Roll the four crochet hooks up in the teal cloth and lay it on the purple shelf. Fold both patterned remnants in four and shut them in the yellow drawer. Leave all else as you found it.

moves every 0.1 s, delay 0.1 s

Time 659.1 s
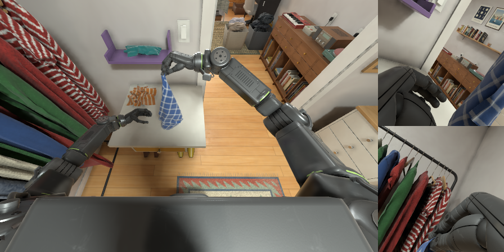C558 R476575360425565490435428523000t511537605i518543606m504542607r490538602l477540592e575583309 L444639354595526483480509402041t513487604i517434605m504434605r489434602l477432592e401605271 E500557

hold
hold
hold
hold
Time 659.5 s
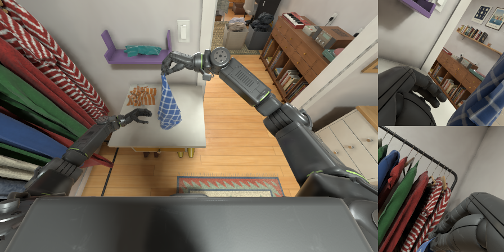C558 R476575360425565490435428523000t511537605i518543606m504542607r490538602l477540592e575583309 L444639354595526483480509402041t513487604i517434605m504434605r489434602l477432592e401605271 E500557

hold
hold
hold
hold
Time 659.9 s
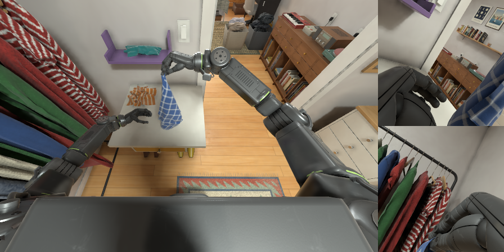C558 R476575360425565490435428523000t511537605i518543606m504542607r490538602l477540592e575583309 L444639354595526483480509402041t513487604i517434605m504434605r489434602l477432592e401605271 E500557

hold
hold
hold
hold
hold
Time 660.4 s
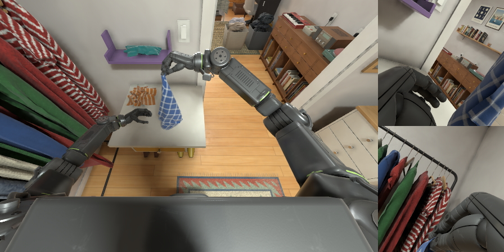C558 R476575360425565490435428523000t511537605i518543606m504542607r490538602l477540592e575583309 L444639354595526483480509402041t513487604i517434605m504434605r489434602l477432592e401605271 E500557

hold
hold
L503499500501503501500t500499500i500501500m499501500r500501500l500501500
L505497500502506503500t500497500r500502500l500502500
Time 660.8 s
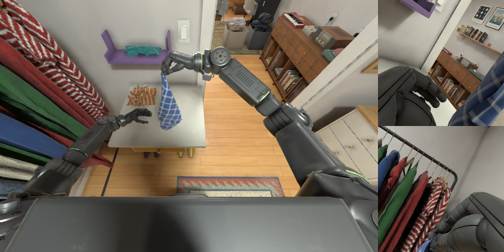C558 R476575360425565490435428523000t511537605i518543606m504542607r490538602l477540592e575583309 L444639354595526483480509402041t513487604i517434605m504434605r489434602l477432592e401605271 E500557

L509495501503509506500t500492499i500504499m500502499
L511493502504512508500t500498500i500501500m500501500
L512492503505514508500t500495499i500503500m500502500
L512491503505515509500t500503500i500499500
